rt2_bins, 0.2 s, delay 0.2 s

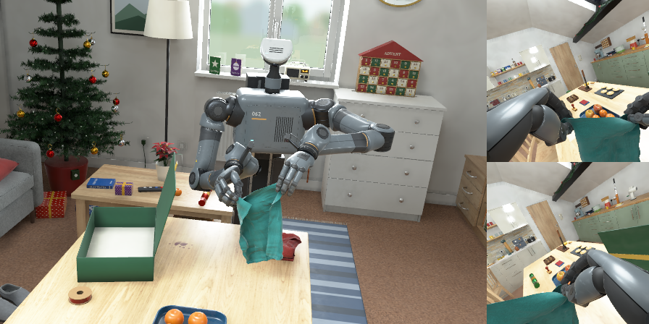R 635 -170 289, 79 40 -47, 47 -88 4, 0, tips 18 45 122, 24 57 124, 6 56 124, -13 52 121. L 683 -42 347, 24 -39 -89, -87 32 -38, 0, tips 15 -46 120, 24 -54 124, 6 -55 124, -13 -50 121. Base. Camera 2046 -319 917, -94 11 -34, 9 99 7

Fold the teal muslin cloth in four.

0 126 127 124 132 125 128 255 128 130 127 128 127 127 128 128 128 128 128 128 126 124 133 138 127 120 255 128 128 128 128 128 128 128 128 128 128 128 128 128 128 128
